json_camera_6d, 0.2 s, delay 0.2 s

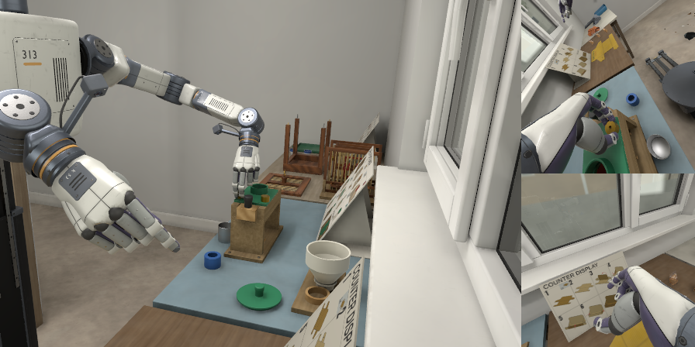R -130 76 545, 58 61 54, 49 26 -83, 40, tips 15 9 124, 15 85 125, 6 44 74, -10 40 66, -22 39 59. L -61 55 1248, -5 96 28, 7 -27 96, 17, tips 16 -29 124, 24 -61 125, 7 -62 125, -10 -43 56, -22 -42 51. Base. Camera 585, 5 -96 -28
{"right": {"position": [-0.130, 0.076, 0.545], "rotation": [0.650, -0.746, 0.148, 0.492, 0.263, -0.830], "gripper": 0.040, "thumb": [0.015, 0.009, 0.124], "index": [0.015, 0.085, 0.125], "middle": [0.006, 0.044, 0.074], "ring": [-0.010, 0.040, 0.066], "little": [-0.022, 0.039, 0.059]}, "left": {"position": [-0.061, 0.055, 1.248], "rotation": [-0.996, -0.065, 0.056, 0.072, -0.273, 0.959], "gripper": 0.017, "thumb": [0.016, -0.029, 0.124], "index": [0.024, -0.061, 0.125], "middle": [0.007, -0.062, 0.125], "ring": [-0.010, -0.043, 0.056], "little": [-0.022, -0.042, 0.051]}, "base": [0.000, 0.000, 0.000]}

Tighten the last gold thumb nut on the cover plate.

{"right": {"position": [-0.130, 0.076, 0.545], "rotation": [0.649, -0.746, 0.148, 0.492, 0.264, -0.830], "gripper": 0.040, "thumb": [0.015, 0.009, 0.124], "index": [0.015, 0.085, 0.125], "middle": [0.006, 0.043, 0.074], "ring": [-0.010, 0.040, 0.066], "little": [-0.021, 0.039, 0.059]}, "left": {"position": [-0.061, 0.055, 1.248], "rotation": [-0.862, -0.182, 0.473, 0.504, -0.215, 0.836], "gripper": 0.002, "thumb": [0.018, -0.060, 0.111], "index": [0.021, -0.047, 0.120], "middle": [0.005, -0.047, 0.119], "ring": [-0.010, -0.043, 0.055], "little": [-0.022, -0.042, 0.051]}, "base": [0.000, 0.000, 0.000]}
